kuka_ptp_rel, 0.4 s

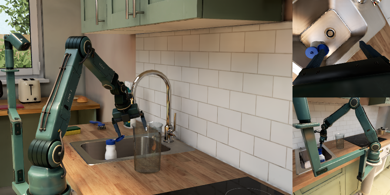R joints -33 26 102 8 28 -26, 471 263 1009, 40 12 -91, 76 -60 25, 110. Camera -323 -1019 1379, 55 82 -14, 83 -56 0

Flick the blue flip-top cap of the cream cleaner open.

PTP_REL {A1 -0.35, A2 -3.60, A3 1.02, A4 0.37, A5 2.58, A6 -0.17}
